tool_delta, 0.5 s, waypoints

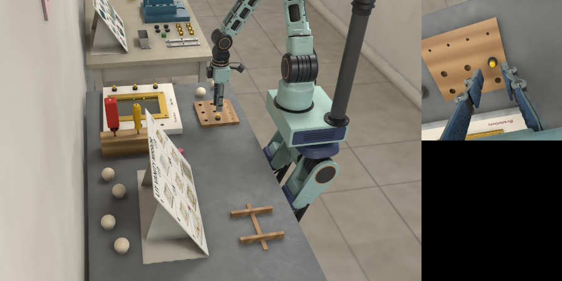R 64 1018 1627, -1 100 1, 21 1 -98, 35. Base. Camera 1109, 2 59 80, 100 -3 0

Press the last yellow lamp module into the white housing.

R502503510499501499500
